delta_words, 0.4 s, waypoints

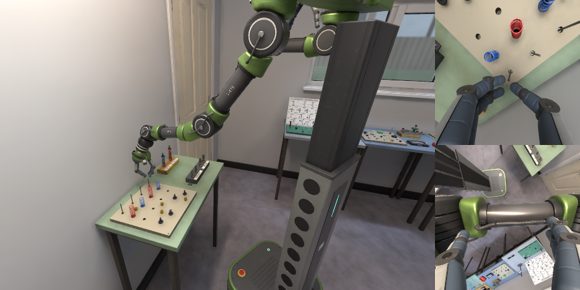R 400 -105 1109, 0 100 0, -63 0 78, 126, tips 0 -75 146, 12 74 147, -12 74 147. L -368 617 913, 10 99 5, -90 11 -42, 8, tips 0 13 146, 12 -12 146, -12 -12 147. Base. Camera 1537, 1 43 90, 100 -2 0

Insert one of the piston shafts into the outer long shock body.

R right 0 tipaway 0 L left 3 down 27 away 3 close 1t500500500i500500500m500501500 B500500500
